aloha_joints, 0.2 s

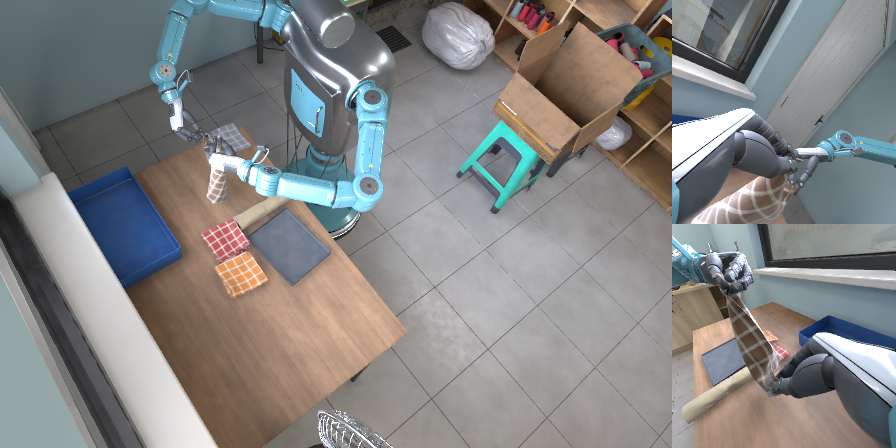R joints 119 33 -126 84 -15 39 169, 533 -56 229, -49 53 -69, 80 58 -13, 0, tips 14 42 125, 17 53 126, 4 49 125. L joints 88 53 -76 97 143 -31 21, 543 77 350, -30 -92 -23, -95 31 0, 0, tips 15 -38 126, 23 -49 125, 5 -50 126. Torso joints 256. Base. Camera 932 908 1505, -39 -31 -87, -78 61 13
[1.532, 0.917, -1.327, 1.696, 2.496, -0.545, 0.364, 0.00, 0.015, -0.038, 0.126, 0.023, -0.049, 0.125, 0.005, -0.050, 0.126, 2.071, 0.568, -2.202, 1.458, -0.254, 0.679, 2.943, 0.00, 0.014, 0.042, 0.125, 0.017, 0.053, 0.126, 0.004, 0.049, 0.125, 0.256, 0.000, 0.000, 0.000]

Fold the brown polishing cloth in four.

[1.480, 0.918, -1.273, 1.681, 2.492, -0.570, 0.358, 0.00, 0.017, -0.062, 0.116, 0.019, -0.033, 0.119, 0.005, -0.043, 0.122, 2.161, 0.537, -2.243, 1.474, -0.315, 0.700, 2.951, 0.00, 0.017, 0.065, 0.115, 0.019, 0.036, 0.119, 0.005, 0.043, 0.121, 0.256, 0.000, 0.000, 0.000]
